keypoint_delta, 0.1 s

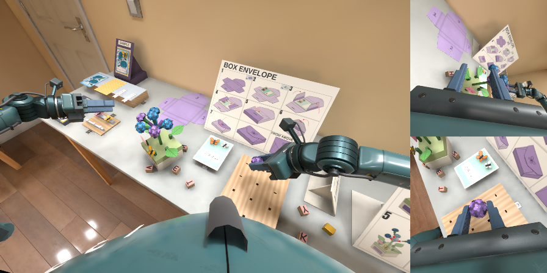R 157 432 290, -45 78 44, 75 7 66, 33. L -322 362 470, 82 33 47, 54 -72 -44, 46. Base. Head 5 48. Camera 571, 0 74 68, 100 0 0

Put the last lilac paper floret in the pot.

R464482532498498496495509483 L500500500
